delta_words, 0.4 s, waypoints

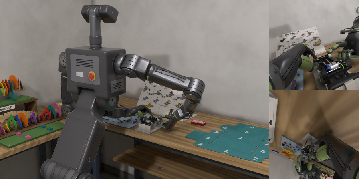R 151 624 1797, -79 1 61, -1 100 -3, 5, tips 16 31 124, 16 58 125, 7 45 63, -10 43 56, -22 42 51. L 94 618 1845, 75 65 10, -49 65 -58, 7, tips 17 -31 124, 16 -63 125, 7 -45 62, -10 -43 56, -22 -41 51. Base. Camera 664, 0 23 97, 100 0 0

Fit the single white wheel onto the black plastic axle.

R left 2 up 1 away 1 tipaway 0 close 5t501508498i502492498m500500500r500500500l500500500 L right 0 close 7t502483495i502517495r500500500l500500500 B500500500
